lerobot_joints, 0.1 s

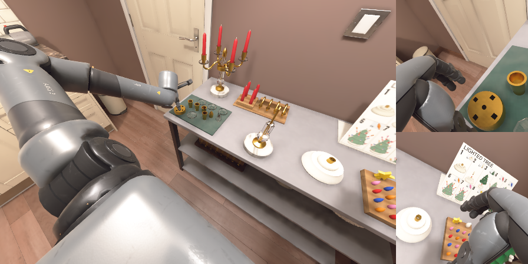R joints 82 100 -52 116 -93 84 -126, 491 -257 329, 1 1 -100, 97 -26 0, 96, tips 17 -13 122, 29 106 123, 6 107 125, -18 107 121. L joints 26 109 -52 123 48 -60 121, 500 506 85, 15 -5 -99, -39 -92 -1, 82, tips 17 3 124, 28 -96 125, 6 -96 125, -13 -40 67. Torso joints 569. Base. Head 38 50. Camera 111 47 539, 51 39 -77, 61 -79 0
{"right_j1.pos": 81.8, "right_j2.pos": 100.0, "right_j3.pos": -51.9, "right_j4.pos": 115.7, "right_j5.pos": -92.7, "right_j6.pos": 84.1, "right_j7.pos": -126.4, "right_grip.pos": 100, "right_thumb_x.pos": 16.9, "right_thumb_y.pos": -12.7, "right_thumb_z.pos": 121.9, "right_index_x.pos": 29.1, "right_index_y.pos": 106.0, "right_index_z.pos": 123.5, "right_middle_x.pos": 5.6, "right_middle_y.pos": 107.0, "right_middle_z.pos": 124.6, "right_ring_x.pos": -18.0, "right_ring_y.pos": 106.8, "right_ring_z.pos": 121.1, "left_j1.pos": 25.6, "left_j2.pos": 109.2, "left_j3.pos": -52.3, "left_j4.pos": 122.7, "left_j5.pos": 47.9, "left_j6.pos": -60.5, "left_j7.pos": 120.5, "left_grip.pos": 85, "left_thumb_x.pos": 16.6, "left_thumb_y.pos": 2.6, "left_thumb_z.pos": 123.8, "left_index_x.pos": 28.1, "left_index_y.pos": -96.0, "left_index_z.pos": 125.2, "left_middle_x.pos": 5.6, "left_middle_y.pos": -95.7, "left_middle_z.pos": 124.9, "left_ring_x.pos": -13.1, "left_ring_y.pos": -40.3, "left_ring_z.pos": 66.9, "t1.pos": 569.0, "forward.pos": 0.0, "left.pos": 0.0, "turn_left.pos": 0.0, "pan.pos": 37.8, "tilt.pos": 50.0}

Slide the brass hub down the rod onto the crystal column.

{"right_j1.pos": 81.8, "right_j2.pos": 99.8, "right_j3.pos": -51.9, "right_j4.pos": 115.6, "right_j5.pos": -92.7, "right_j6.pos": 84.2, "right_j7.pos": -126.4, "right_grip.pos": 100, "right_thumb_x.pos": 16.8, "right_thumb_y.pos": -12.7, "right_thumb_z.pos": 121.9, "right_index_x.pos": 29.1, "right_index_y.pos": 105.9, "right_index_z.pos": 123.5, "right_middle_x.pos": 5.6, "right_middle_y.pos": 107.0, "right_middle_z.pos": 124.6, "right_ring_x.pos": -18.0, "right_ring_y.pos": 106.8, "right_ring_z.pos": 121.1, "left_j1.pos": 25.7, "left_j2.pos": 106.9, "left_j3.pos": -52.3, "left_j4.pos": 121.3, "left_j5.pos": 47.0, "left_j6.pos": -61.3, "left_j7.pos": 120.1, "left_grip.pos": 82, "left_thumb_x.pos": 16.7, "left_thumb_y.pos": -0.4, "left_thumb_z.pos": 123.8, "left_index_x.pos": 28.1, "left_index_y.pos": -93.0, "left_index_z.pos": 125.2, "left_middle_x.pos": 5.6, "left_middle_y.pos": -93.7, "left_middle_z.pos": 124.9, "left_ring_x.pos": -13.2, "left_ring_y.pos": -40.6, "left_ring_z.pos": 67.0, "t1.pos": 568.9, "forward.pos": 0.0, "left.pos": 0.0, "turn_left.pos": 0.0, "pan.pos": 37.8, "tilt.pos": 50.0}
